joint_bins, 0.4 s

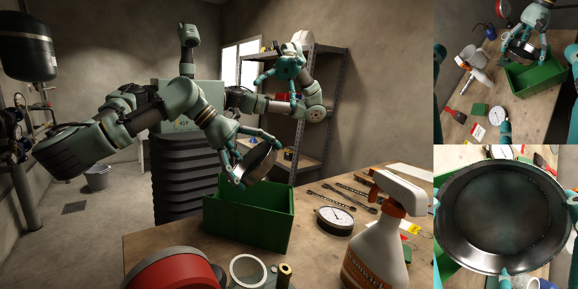R joints 74 30 -61 126 -143 89 -109, 484 21 1121, 41 61 -67, 91 -26 32, 139, tips 0 -84 145, 65 35 148, -65 35 147. L joints 71 57 -4 139 -110 110 -91, 362 204 1314, 58 -65 -48, -73 -68 3, 142, tips 0 82 147, 71 -41 147, -71 -41 147. Torso joints 417. Camera 857 -271 1317, -85 43 -30, 44 90 3

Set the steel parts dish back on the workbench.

145 153 121 127 148 169 122 222 128 128 128 128 128 128 128 128 128 128 128 128 128 128 128 128 255 128 128 128 128 128 128 128 128 128 128
